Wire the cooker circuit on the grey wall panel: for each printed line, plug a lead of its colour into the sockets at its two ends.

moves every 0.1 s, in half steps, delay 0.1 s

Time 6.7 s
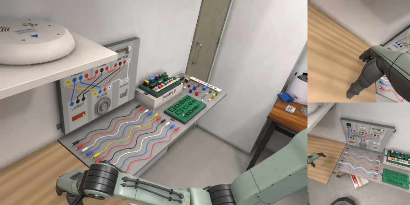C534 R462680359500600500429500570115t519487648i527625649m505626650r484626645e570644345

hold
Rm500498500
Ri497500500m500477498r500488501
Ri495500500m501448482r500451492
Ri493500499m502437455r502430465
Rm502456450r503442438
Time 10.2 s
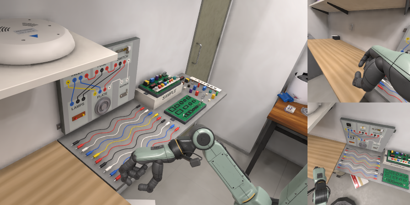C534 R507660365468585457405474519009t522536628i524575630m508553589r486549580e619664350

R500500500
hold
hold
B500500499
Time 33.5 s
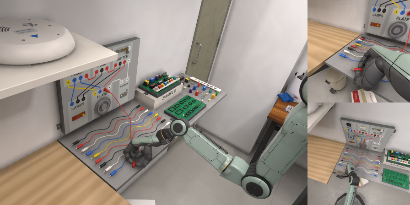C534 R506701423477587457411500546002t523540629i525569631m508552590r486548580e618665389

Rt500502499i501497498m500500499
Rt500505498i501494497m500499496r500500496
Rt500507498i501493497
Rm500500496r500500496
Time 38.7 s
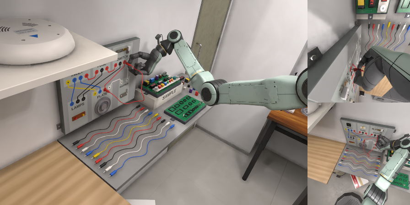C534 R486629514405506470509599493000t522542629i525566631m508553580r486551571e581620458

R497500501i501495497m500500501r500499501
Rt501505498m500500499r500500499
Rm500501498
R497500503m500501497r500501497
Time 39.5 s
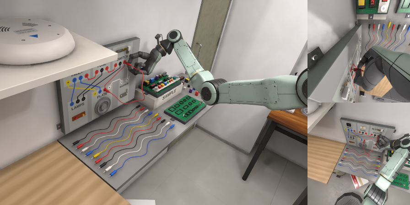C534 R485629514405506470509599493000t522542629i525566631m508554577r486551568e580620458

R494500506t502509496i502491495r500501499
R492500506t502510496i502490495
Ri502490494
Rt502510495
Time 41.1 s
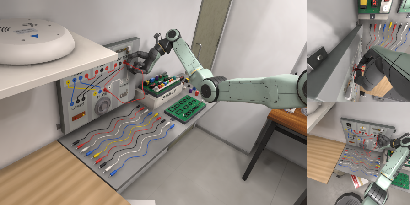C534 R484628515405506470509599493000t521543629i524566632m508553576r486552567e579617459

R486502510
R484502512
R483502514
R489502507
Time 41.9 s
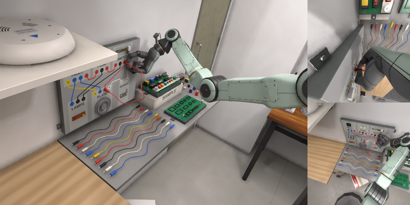C534 R483628516405506471508599494000t519543628i524566633m508553576r486552567e579617459

R500502500i506475481
R506502502t505516491i504485488m500500504r500498504
R521502507t503502497i500500495m500498509r500496508
R543500509500500500500t502494500i499509498m500498510r500498507
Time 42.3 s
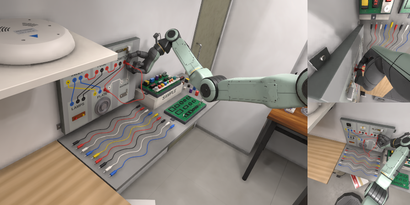C534 R483628516405506470508599494000t520543629i524566632m508553577r486551568e579617460

R581498511506500502500t501493500i499511498m500500505r500498508
R601496505515500505500i499509501m500500503r500500506
R582496486523500505500t500497500i499503500m499501504
R554500467530500505500i500500501
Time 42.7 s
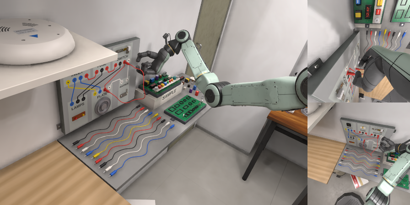C534 R498628518404507471507600499009t522537629i524577630m508552586r487548579e587624458

R540502458532498506500
R542502459532498506500i500499500
R551502457536498505500
R561502452540500506500
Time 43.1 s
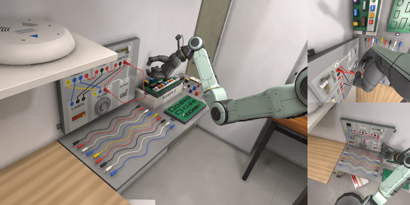C534 R510629511404509473503597523010t522536628i524577631m508552589r486549580e595639448

R562502448542500505500t500501500
R562502442547500504500
R566504437550500501500
R560512431551496499500
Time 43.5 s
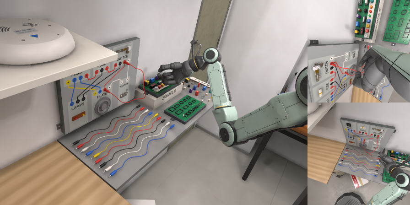C534 R524629500404514478500584554009t522536628i523577631m508552589r486549580e605653431

R533528416552486493500
R498542405547476490500
R464552409536468486500
R445558416528466484500
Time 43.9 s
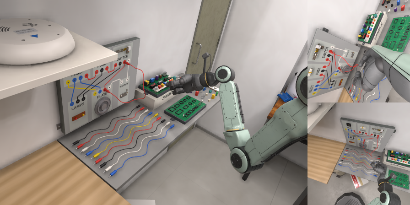C534 R532636482407527476496557582009t522537628i523577630m508552589r486549580e614662408

R439560420526466483500
R442558419528464484500
R442558417528464484500
R441558414528464484500
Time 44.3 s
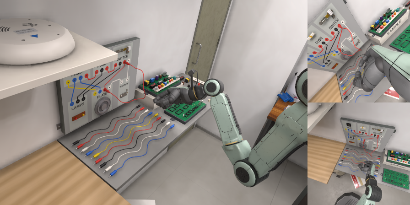C534 R520649462420545461479539589009t522537628i523577630m508552589r486549580e615664398

R440558416530462484500
R440558416532460485500
R438558416531460487500
R439556414531460487500
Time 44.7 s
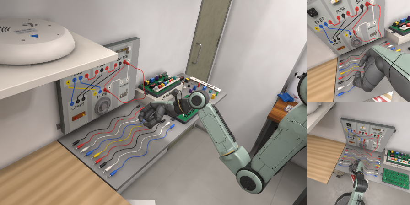C534 R508663442439564453456521587009t522537628i523577630m508552589r486549580e615665392

R439556414533460487500
R438558416533460489500
R444560419531460489500
R456560434526468491500
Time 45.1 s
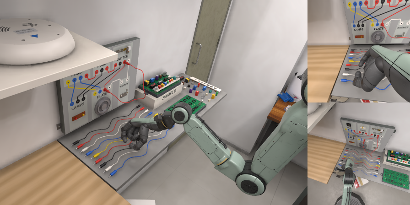C534 R496677423461581456432506573009t522537628i523577630m508552589r486549580e612665391

R473556464513482498500
R491548489504494501500
R500532500
R501516503
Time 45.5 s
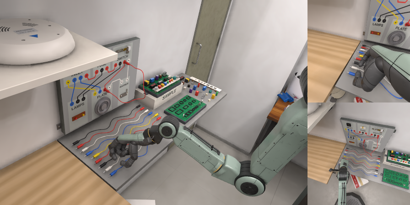C534 R491690413471588462421500561009t522537628i523577630m508552589r486549580e611665390

R499506502
hold
hold
hold
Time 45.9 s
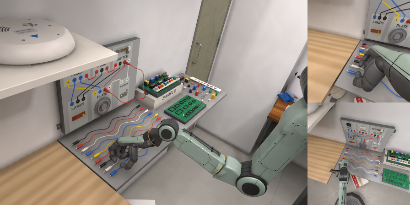C534 R490692413470587461421500561009t522537628i523577630m508552589r486549580e612665389

R510472516491508501500t500501500i500498500
R523444534482520505500t501502499i501497499m500500499r500500499
R536432558470532507500t500500501i500499500m501500500
R547432576462540509500t500501499i500498499
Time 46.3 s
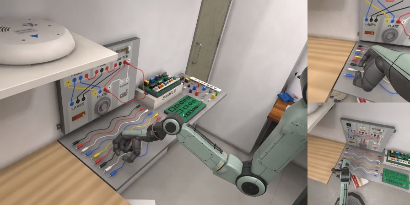C534 R493684419464582457428504569007t523538628i524575630m508552589r486549580e612665390

R553430586457544511500t501506497i501493497m500500497r500500497
R553428586454546513500t500499500i500500501m499500500r500500501
R553428586456544513500t500502500i500497500m500500499r500500499
R553428586458542514500t499498502i499503502m500500502r500500502
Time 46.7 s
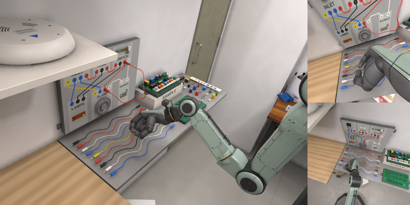C534 R504667437441562448453526585004t523540627i524572630m508552588r487549579e614665392

R553428584458542514500
R553426584458540514500
R553426584460538515500i500501500
R553426584462538515500
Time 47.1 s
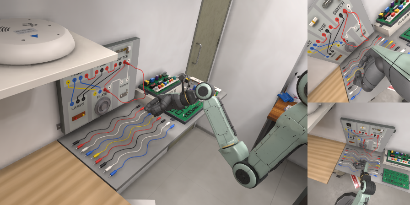C534 R514650456420539454476550583005t522539628i524574631m508552589r486549580e613664398

R551426583462538515500
R545428583460536515500
R522442582455528511500
R491458581450520505500
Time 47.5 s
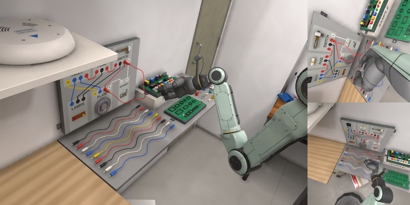C534 R524633475406517470491572569006t522539629i524574631m508552589r486549580e611662409

R460476573448512500500
R440492563447504496500
R435500555448500492500
R438500552453500489500
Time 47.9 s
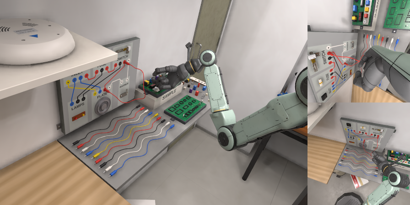C534 R514629491404507472497594534006t522539629i524574631m508552589r486549580e602653430

R443500547457502489500
R447500542459502489500
R449500543466502489500
R449498541477502493500
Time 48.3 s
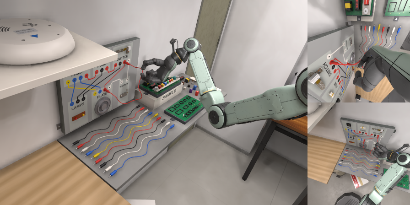C534 R501629501405505470505600501006t522539629i524574631m508552589r486549580e591639446

R452500539489502496500
R458500535
R466500529
R474500521
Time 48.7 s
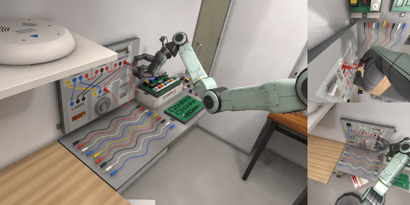C534 R490628509405505470508599493006t522539629i524574631m508552589r486549580e584627454

R480500517
R486500512
R491500508
hold
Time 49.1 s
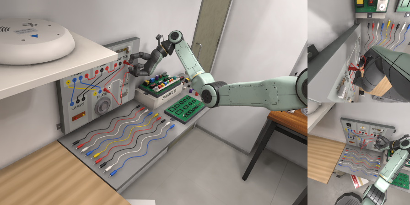C534 R486629512405506470508599493006t522539629i524574631m508552589r486549580e581622457

hold
hold
hold
hold
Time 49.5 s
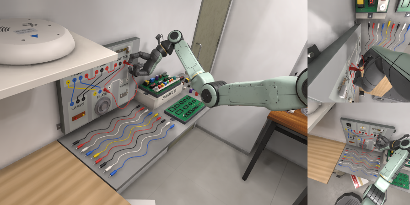C534 R486628512405506470508599494006t522539629i524574631m508552589r486549580e581622457

Rm500500501
hold
Rt500504500i500496500
Rt500505500i500495500
Ri500495500
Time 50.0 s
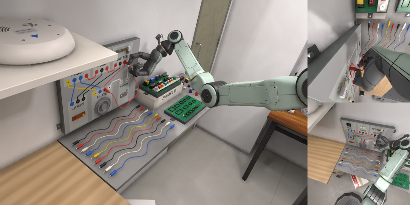C534 R486628512405506470508599494003t522541629i524572631m508552590r486549580e581622457

Rt500503500i500495500
Rt500498500i500495500
Ri501495500
Ri501495500
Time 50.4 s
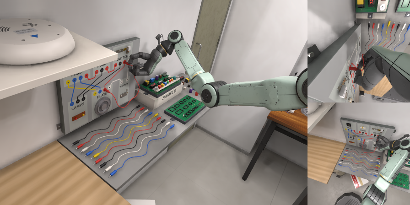C534 R486628512405506470508599494000t522542629i525566631m508552590r486549580e581622457

Rt500501500i500499500
R497500503t501505499i501497498m500500499r500500499
R492500506t501509497i501494496m500500496r500500496
R489500509t502512495i502490494
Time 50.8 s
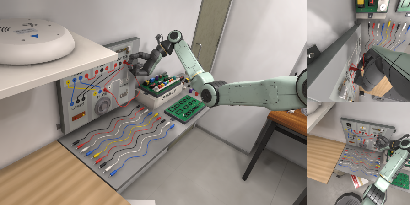C534 R486629513405506470508599494000t522542629i525565631m508552589r486549579e581621457

R486500510m500500496r500500496
R484500512i502489494m500500496r500500497
R483500514m500500496r500500497
R483498515m500500496r500501497
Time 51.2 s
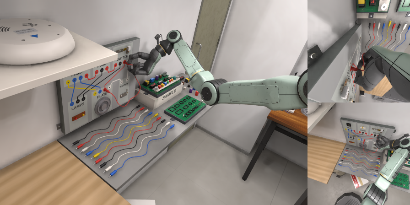C534 R485629513405506470508599493000t520543629i526565631m508553584r487549574e580620458

Rm500500496r500501497
R489498507
R499498497m500500497r500501497
R504498495
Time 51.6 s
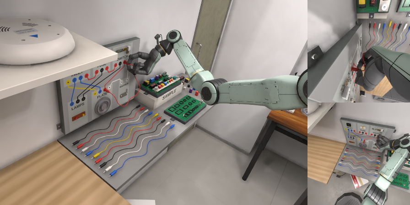C534 R485629514405506471508599493000t519543629i526565631m508553579r486550571e580619458

Rm500501497r500501497
hold
hold
hold
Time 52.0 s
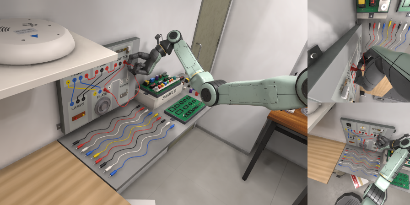C534 R485629513405506471508599494000t520542629i526565631m508554576r486551567e580621457

hold
R502500501r500501500
R508498502t503507496i500495496m500500503r500499503
R522498505t502499498i499505498m500500507r500499506
R541498511t502494500i499511500m500499512r500496509
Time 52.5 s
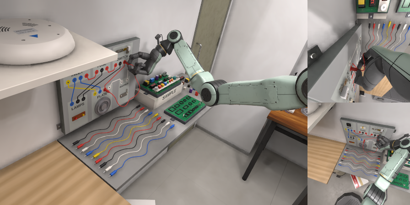C534 R486628513405506470508599494000t521542629i526565631m508553578r487551569e581621458

R574498513506500500500t501493500i498511500m500499509r500497508
R592496506514498502500t500495501m500500506r500499506
R580498485522498505500i498504500
R558502468529500507500
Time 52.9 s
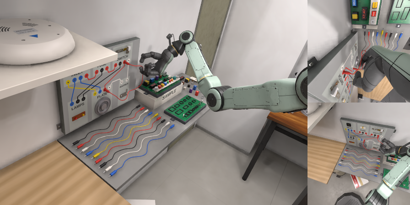C534 R502628516405507471507600501009t522536629i524577631m508553589r487548579e588626457

R545504457534500506500i500499500
R545502456534500506500
R552502454538500506500
R559504452542500505500
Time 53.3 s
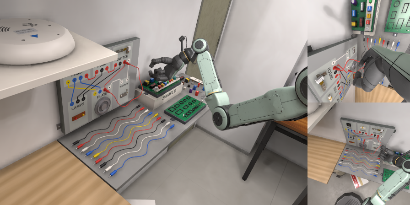C534 R513629507404510474502596527010t522536629i523577631m508553589r487548579e597641446

R562502448542498505500
R565504441547498502500
R567506435552500502500
R543520423551492497500
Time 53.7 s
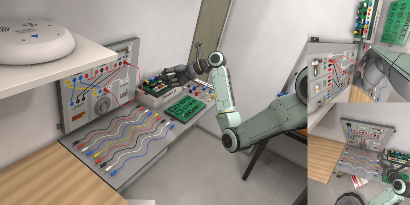C534 R528630495404516478500580559010t522536629i523576631m508553589r487548579e606654429

R509538413549480492500
R476552411542472488500
R451558415532468485500
R442558419528466484500
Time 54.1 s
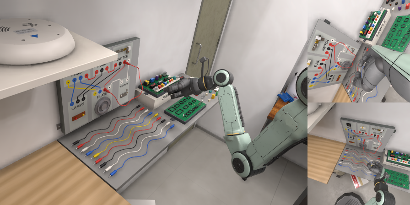C534 R529639476409531471492555583010t522536629i523576631m508553589r487548579e614663407

R442558419528464484500
R444558419528464484500
R442556419530464484500
R440556416532462485500
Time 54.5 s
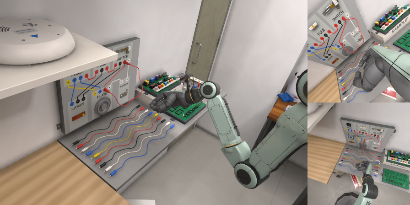C534 R517653457424549457474537589010t522536629i523576631m508553589r487548579e615664397

R440558416532462485500
R440558416531462487500
R440558416531460487500
R440556416533458487500
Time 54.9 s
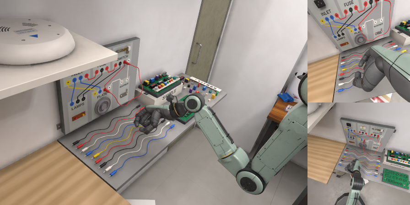C534 R505667437444568453451519585010t522536629i523576631m508553589r487548579e615665392

R441556414535458488500
R442558417535460490500
R446560424532462493500
R464558449520474496500
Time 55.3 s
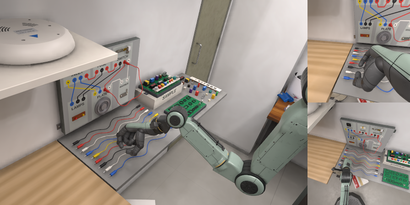C534 R494681418465584459427503568010t522536629i523576631m508553589r487548579e612665390

R484554478509490499500
R497542495
R499524502
R499510502
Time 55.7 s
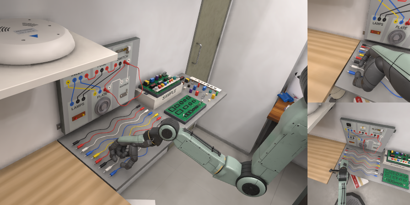C534 R491691413470588462421499561010t522536629i523576631m508553589r487548579e612665389

hold
hold
hold
R494516486508498509500
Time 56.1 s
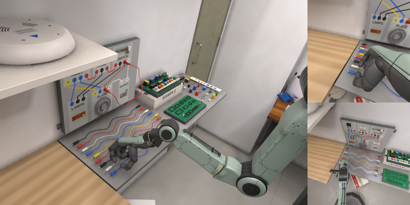C534 R491692413470587462421499562010t522536629i523576631m508553589r487548579e612665389

R489534474514498517500
R493536475510498514500
R500530481505500506500
R509520486500500500500
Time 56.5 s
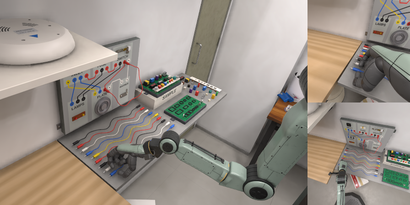C534 R489698409463587468421488560010t522536629i523576631m508553589r487548579e617665387

R516510488494500494500
R514504488491500489500
R511506491491500489500
R508506494492500491500
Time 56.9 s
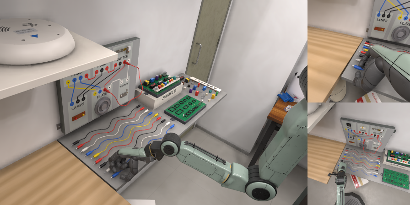C534 R492700406467587464421495561009t522536629i523576630m508553589r487548579e619665386

R506506495494500492500
hold
hold
R498502499500502500500t499499501i500498500
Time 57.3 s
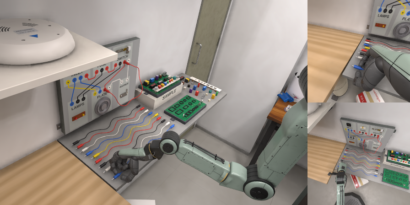C534 R493701405471588462421500561008t523538628i523576631m508553589r487548579e618665387

R495502503t500503500i501495500
R495502503500502500500
Ri501495500
Ri500495500
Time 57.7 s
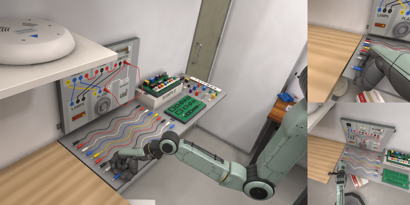C534 R492701406470587462421500562004t523540628i524572631m508553589r487548579e617665387

R500502500t499502500i500495500
Rt499503501i500495500
Rt499499500i500499499
R500498500t500502499i501498498m500500499r500500499
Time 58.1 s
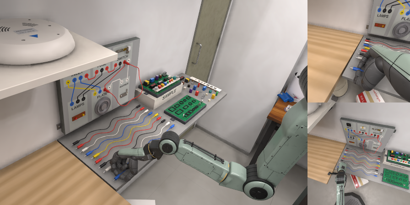C534 R492701406470587462421500562000t523541629i524567631m508553589r487548579e617665387

R502472501499502502500t500504498i501495497m500500496r500500496
R503436505498504506500i501496498
R508406513494512513500t500503499i500497499m500500496r500500496
R514386521488520519500m500500496r500500497
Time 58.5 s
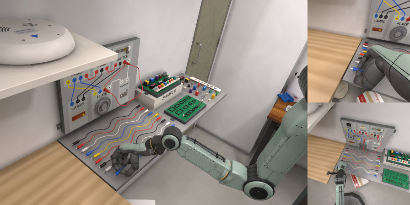C534 R493691407466586462423498564000t522542628i525567630m508553586r487548576e617665387

R517380524486522523500m500500496r500501497
R517378524486522525500t501503499m500500496r500501497
R517378524486520525500t501504499m500500496r500501497
R516376524486518525500t501505498i501496498r500501497
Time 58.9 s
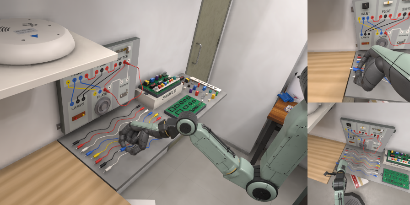C534 R496664412445574461436494577000t522542628i525567630m508553580r487549572e620666386

R516378524483518526500m500501497
R516378524481514528500t501505498i501495498r500501498
R516380524475506526500m500501498r500501498
R516380524471498526500t501506498i501494498r500501498
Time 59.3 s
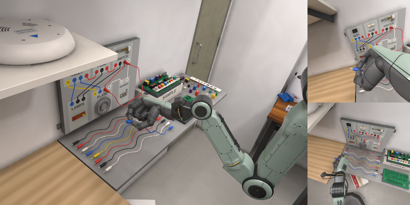C534 R499636417428555459447494585000t522542628i525566631m508554577r486550569e618665387

R516380524471492526500r500501499
R516380524473488527500
R516380524475484526500
R516378524480480523500
